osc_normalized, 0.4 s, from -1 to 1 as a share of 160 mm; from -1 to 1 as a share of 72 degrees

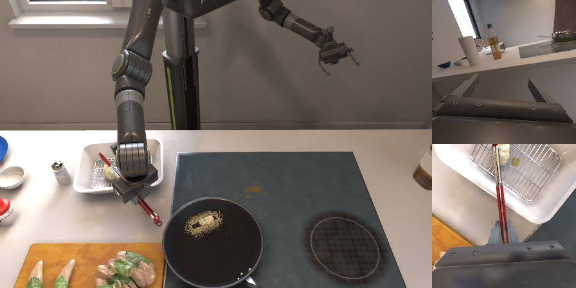R 465 -658 53, -20 2 -98, 0 100 2, 13. L 544 304 77, 81 -59 -7, -58 -76 -30, 110. Camera 1017 -910 844, -49 50 -71, 71 70 0

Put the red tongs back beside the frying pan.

[-0.001, 0.003, 0.270, 0.002, 0.000, 0.001, 0.83, -0.002, -0.001, 0.001, 0.000, 0.000, 0.000, -1.00]
